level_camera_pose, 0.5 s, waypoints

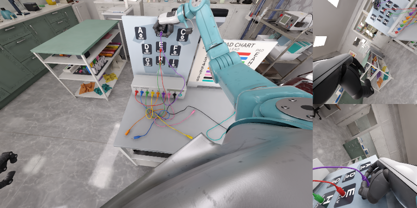R 22 222 658, -26 86 43, -93 -34 13, 1, tips 16 35 106, 19 57 107, 7 45 63. L -488 416 53, -25 83 49, -3 50 -86, 13, tips 18 -27 107, 17 -67 108, 7 -43 74. Base. Head -33 52. Camera 598, 0 79 62, 100 0 0
R506555415474586543407466513001t500500500i500500500m500500500 L378604263475583549497550414013t500500500i500500500m500500500 B500500500 E500500

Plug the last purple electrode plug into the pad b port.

R507556418474586544407465513000t502517491i504483487 L378604263475583549497550414012
